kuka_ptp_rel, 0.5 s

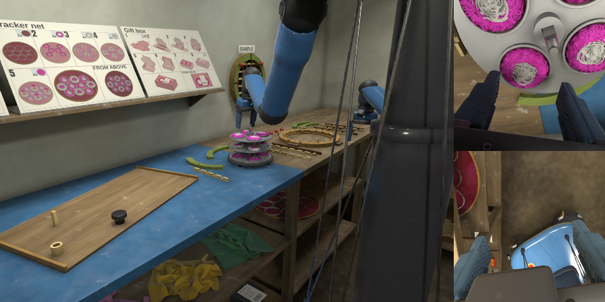R joints -3 24 85 0 -108 28, 572 -187 857, 0 0 -100, -42 -91 0, 94. L joints 10 30 84 -4 -103 16, 633 329 918, 18 11 -98, -47 88 1, 64. Torso joints 670. Base. Camera -789 405 1233, 95 1 -30, 0 -100 -1

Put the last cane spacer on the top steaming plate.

R: PTP_REL {A1 0.07, A2 0.00, A3 -0.03, A4 0.04, A5 0.03, A6 -0.06}
L: PTP_REL {A1 9.70, A2 -0.99, A3 1.32, A4 -5.81, A5 -0.90, A6 -14.43}
